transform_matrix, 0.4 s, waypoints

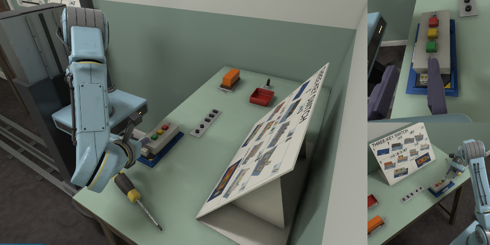R 490 -151 78, -16 91 -38, 99 17 -1, 40. Camera 856 -500 513, -44 67 -61, 84 54 -2
matrix: -0.054 0.986 -0.160 0.490 0.376 0.168 0.911 -0.151 0.925 -0.011 -0.380 0.078; gripper: 0.040

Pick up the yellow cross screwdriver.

matrix: 0.151 0.940 0.307 0.488 0.381 -0.342 0.859 -0.179 0.912 -0.013 -0.410 0.078; gripper: 0.046
